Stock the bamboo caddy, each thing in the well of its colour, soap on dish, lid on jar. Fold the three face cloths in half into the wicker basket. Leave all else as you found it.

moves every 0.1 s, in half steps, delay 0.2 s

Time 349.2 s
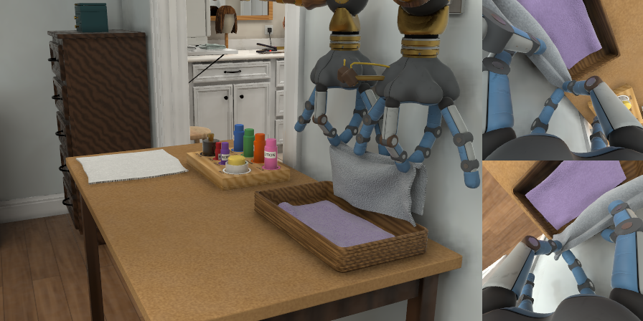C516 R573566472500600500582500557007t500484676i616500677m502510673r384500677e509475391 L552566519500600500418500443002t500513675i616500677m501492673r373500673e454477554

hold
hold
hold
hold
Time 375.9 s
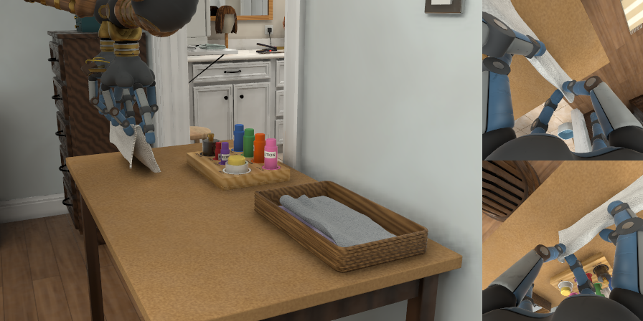C516 R433571575500600500584500554003t500496678i615500677m500518678r384500677e470497477 L413572622500600500416500446003t500513675i616500677m500490673r385500677e314468617

R502468489 L504468491
R503468488 L503470488
R504470486 L504470486
R505472484 L505470484
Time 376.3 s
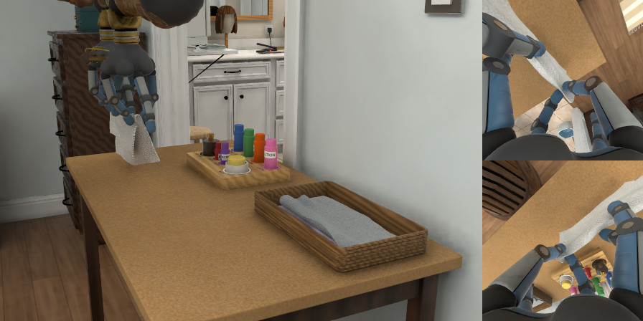C516 R434565573500600500584500554003t500496678i615500677m500518678r384500677e473495476 L414565620500600500416500446003t500513675i616500677m500490673r385500677e314465618

R505474484 L505472484
R507474483 L505474484
R504476483 L505474484
R504478483 L504476483e507486507
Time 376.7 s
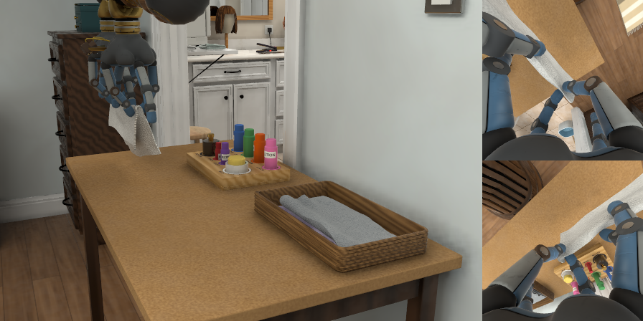C516 R436559570500600500584500554003t500496678i615500677m500518678r384500677e476494474 L415559617500600500416500446003t500513675i616500677m500490673r385500677e314463619

R504480486 L503480485
R503482488 L503482488
R502484489 L504484491
R502486489 L504486491
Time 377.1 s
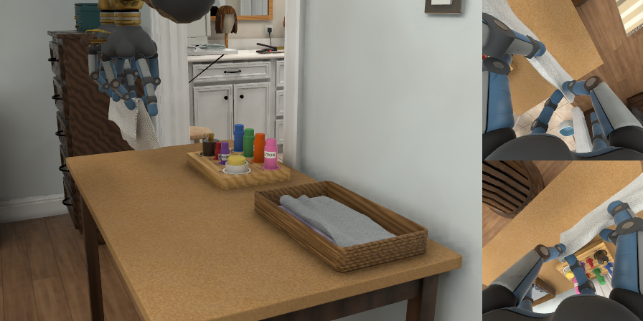C516 R437555568500600500584500554003t500496678i615500677m500518678r384500677e478494472 L417555614500600500416500446003t500513675i616500677m500490673r385500677e315461620

R501490491e506490502 L501490491
R502492494 L500492493
hold
L501496496
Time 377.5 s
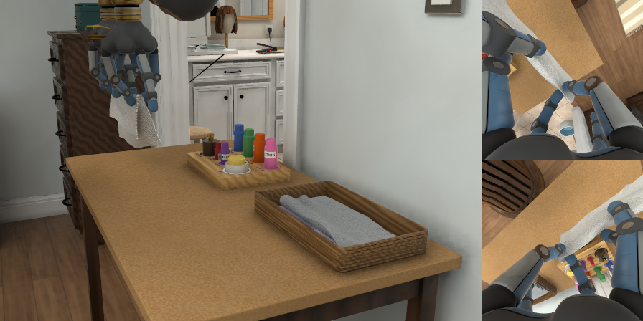C516 R437553567500600500584500554003t500496678i615500677m500518678r384500677e480492471 L417553613500600500416500446003t500513675i616500677m500490673r385500677e316460620

hold
hold
hold
hold
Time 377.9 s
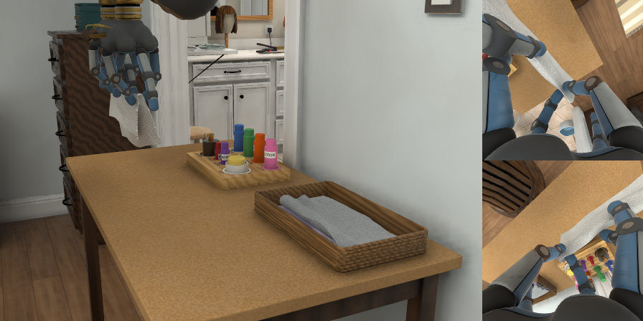C516 R437552567500600500584500554003t500496678i615500677m500518678r384500677e480492471 L417552613500600500416500446003t500513675i616500677m500490673r385500677e316460621

hold
hold
hold
hold
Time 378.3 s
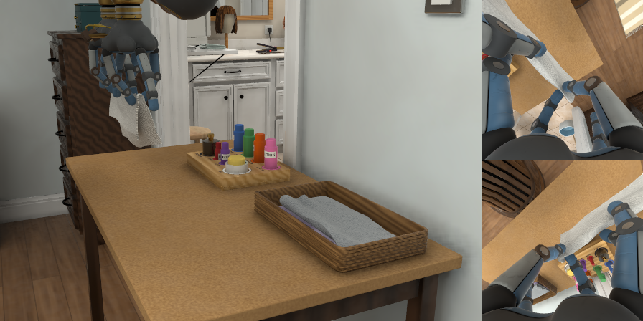C516 R437553567500600500584500554003t500496678i615500677m500518678r384500677e480492471 L417552613500600500416500446003t500513675i616500677m500490673r385500677e316460621

hold
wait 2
R499498494 L498498496
R500498493 L499498494
R502498489 L502498489
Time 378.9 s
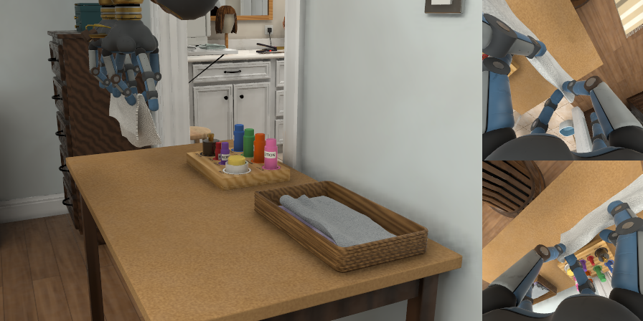C516 R437553567500600500584500554003t500496678i615500677m500518678r384500677e480492471 L417552613500600500416500446003t500513675i616500677m500490673r385500677e316460620

R504498486 L504498486
R507498483 L508498481
R508498477 L508498477
R513498470 L510498471
